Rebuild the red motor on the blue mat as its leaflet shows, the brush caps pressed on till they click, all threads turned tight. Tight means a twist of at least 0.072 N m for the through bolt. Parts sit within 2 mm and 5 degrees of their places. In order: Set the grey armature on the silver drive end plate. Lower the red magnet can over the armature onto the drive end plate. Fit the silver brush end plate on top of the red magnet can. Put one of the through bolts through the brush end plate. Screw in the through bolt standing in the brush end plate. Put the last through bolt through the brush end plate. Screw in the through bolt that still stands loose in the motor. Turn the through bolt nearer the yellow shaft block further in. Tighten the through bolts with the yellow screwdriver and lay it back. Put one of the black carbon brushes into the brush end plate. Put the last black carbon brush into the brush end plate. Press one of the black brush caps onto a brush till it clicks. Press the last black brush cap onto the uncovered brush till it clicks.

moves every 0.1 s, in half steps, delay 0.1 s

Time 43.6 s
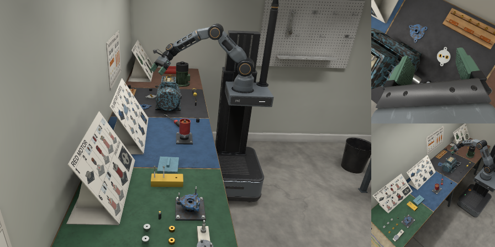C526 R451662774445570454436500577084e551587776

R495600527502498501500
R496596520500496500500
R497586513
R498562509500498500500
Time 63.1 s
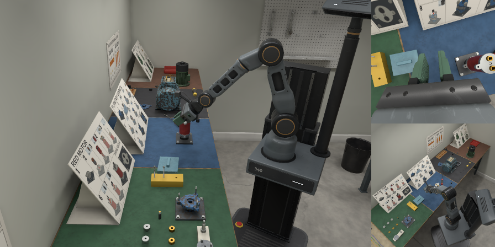C526 R491659577433573516509486599022e586565554

R488502434492478475500
R486502436497474476500
R488502443506470481500
R490500450510468485500
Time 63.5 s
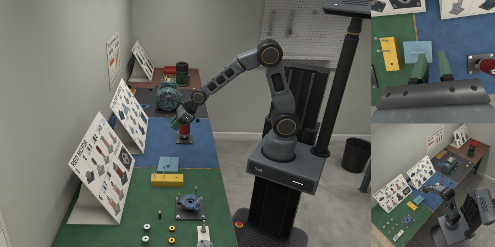C526 R489659564445583504488487598022e584566552

R490500453510466488500
R489502454510466488500
R489500454510466488500
R489500454510466488500
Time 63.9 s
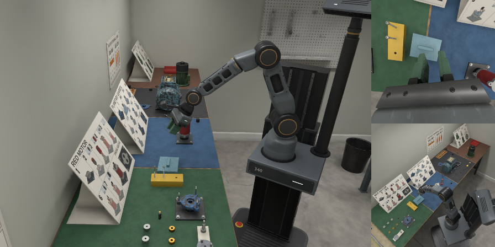C526 R486659553453588498461482590022e580567550

R490502453510468488500
R490502453510468488500
R491500455510466488500
R491502455509466489500
